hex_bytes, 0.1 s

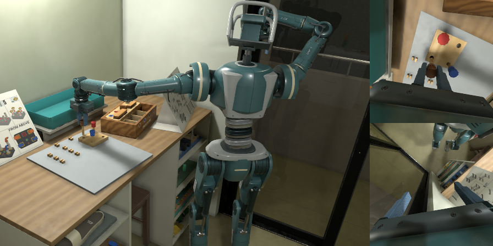R 431 397 1791, -1 100 0, -88 0 -47, 110. L -464 753 1508, -1 100 -1, 91 1 -40, 24. Base. Camera 869, 3 43 90, 100 -7 0

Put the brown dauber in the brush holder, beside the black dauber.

800800800800800800000877803717800800800FEF800800800
